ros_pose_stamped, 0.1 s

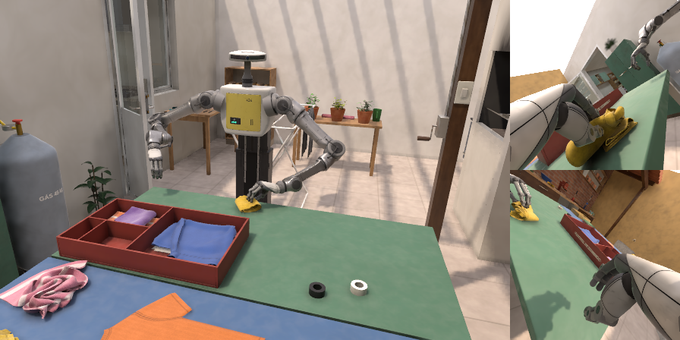R 538 -329 902, 22 14 -97, 82 52 26, 40, tips 14 23 134, 25 79 135, 7 79 136, -11 79 131. L 541 191 845, 45 -58 -68, -42 53 -73, 5, tips 17 -40 134, 23 -63 137, 6 -61 136, -11 -56 132. Base. Camera 2098 689 1595, -90 -28 -34, -30 95 2
right_pose: {position: {x: 0.5382, y: -0.3290, z: 0.9022}, orientation: {x: 0.478, y: 0.869, z: 0.114, w: 0.064}}
right_gripper: {position: 0.0397}
right_thumb: {thumb_x: 0.0140, thumb_y: 0.0228, thumb_z: 0.1340}
right_index: {index_x: 0.0249, index_y: 0.0785, index_z: 0.1353}
right_middle: {middle_x: 0.0065, middle_y: 0.0789, middle_z: 0.1355}
right_ring: {ring_x: -0.0112, ring_y: 0.0795, ring_z: 0.1315}
left_pose: {position: {x: 0.5406, y: 0.1913, z: 0.8449}, orientation: {x: -0.300, y: 0.867, z: -0.377, w: 0.129}}
left_gripper: {position: 0.0055}
left_thumb: {thumb_x: 0.0169, thumb_y: -0.0402, thumb_z: 0.1339}
left_index: {index_x: 0.0233, index_y: -0.0626, index_z: 0.1367}
left_middle: {middle_x: 0.0062, middle_y: -0.0612, middle_z: 0.1362}
left_ring: {ring_x: -0.0110, ring_y: -0.0563, ring_z: 0.1324}
base: {forward: 0.0000, left: 0.0000, turn_left: 0.000}

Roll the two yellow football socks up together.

right_pose: {position: {x: 0.5381, y: -0.3292, z: 0.9022}, orientation: {x: 0.478, y: 0.868, z: 0.115, w: 0.063}}
right_gripper: {position: 0.0399}
right_thumb: {thumb_x: 0.0143, thumb_y: 0.0225, thumb_z: 0.1340}
right_index: {index_x: 0.0249, index_y: 0.0785, index_z: 0.1354}
right_middle: {middle_x: 0.0066, middle_y: 0.0789, middle_z: 0.1355}
right_ring: {ring_x: -0.0113, ring_y: 0.0800, ring_z: 0.1315}
left_pose: {position: {x: 0.5407, y: 0.1913, z: 0.8449}, orientation: {x: -0.302, y: 0.869, z: -0.372, w: 0.125}}
left_gripper: {position: 0.0000}
left_thumb: {thumb_x: 0.0209, thumb_y: -0.0732, thumb_z: 0.1189}
left_index: {index_x: 0.0211, index_y: -0.0391, index_z: 0.1265}
left_middle: {middle_x: 0.0056, middle_y: -0.0491, middle_z: 0.1300}
left_ring: {ring_x: -0.0109, ring_y: -0.0529, ring_z: 0.1310}
